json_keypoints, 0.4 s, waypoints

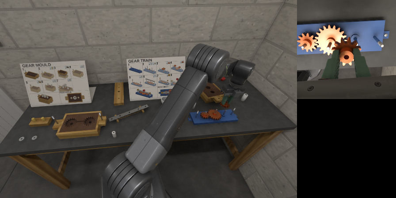R 336 -632 136, 0 0 -100, -14 -99 0, 23. Base. Camera -90 -26 705, 70 -20 -69, -27 -96 0
{"arm": {"points": [336.2, -631.9, 256.0, 338.9, -610.1, 136.0, 332.7, -653.1, 135.9]}, "base": [0.0, 0.0, 0.000]}

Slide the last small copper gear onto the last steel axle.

{"arm": {"points": [323.8, -654.8, 222.0, 324.8, -645.0, 102.0, 321.9, -664.8, 102.0]}}
